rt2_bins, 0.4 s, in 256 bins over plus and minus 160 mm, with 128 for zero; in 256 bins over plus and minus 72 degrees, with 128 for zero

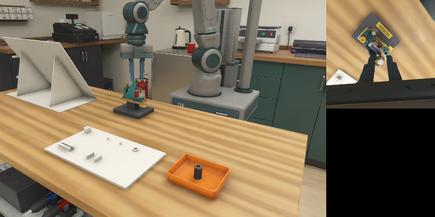R 412 -129 147, 1 0 -100, -76 65 -1, 23. Base. Camera 1090 413 353, -79 -50 -36, -54 84 1

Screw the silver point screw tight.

0 128 128 128 128 129 197 255 128 128 128
